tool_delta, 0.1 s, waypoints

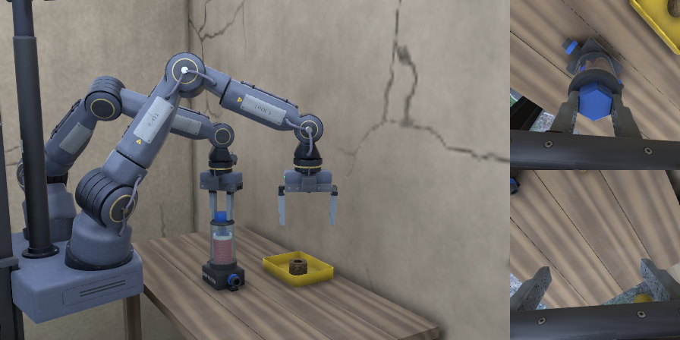R 125 353 1289, 0 100 0, 100 0 0, 110. L -94 389 1477, 0 100 0, 91 -1 -42, 37. Base. Camera 589, 0 18 98, 100 1 0

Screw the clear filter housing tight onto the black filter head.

R500500500500499500500 L502500499501501549516 B500501500
